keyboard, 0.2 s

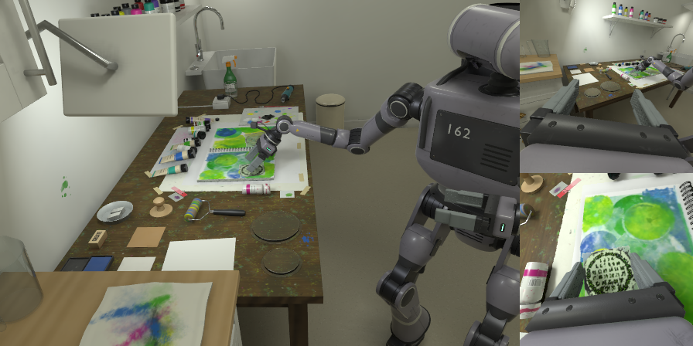R -95 742 1347, -69 72 -5, -8 0 100, 83. L 364 512 680, -84 7 55, 55 12 83, 94. Camera 1547, -4 51 86, 100 8 0

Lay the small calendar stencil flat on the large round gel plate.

R> a1 f6
